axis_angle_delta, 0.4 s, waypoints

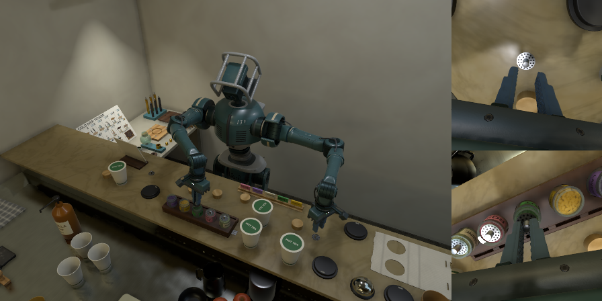R 560 48 115, 11 -3 -99, -19 -98 1, 11. L 432 558 70, -1 0 -100, 86 -50 -1, 26. Base. Camera 1341 615 1063, -72 -38 -58, -46 89 -2

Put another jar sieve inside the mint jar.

right position: 0.0 0.0 -1.6; gripper: 0.0
left position: 0.0 0.0 0.1; rotation: -0.36 -0.12 -0.92 0.3
base: 0.0 0.0 0.0
